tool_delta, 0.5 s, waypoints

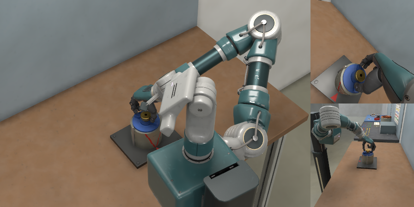R -51 1287 1151, 1 100 0, -74 0 68, 54, tips 15 13 124, 24 81 125, 6 81 125, -10 40 66, -21 39 59. Base. Camera 1420, -1 73 68, 100 1 0

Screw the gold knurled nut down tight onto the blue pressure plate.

R501500499500500500484t500507500i500491500m500490500r500500500l499500500 B500500500
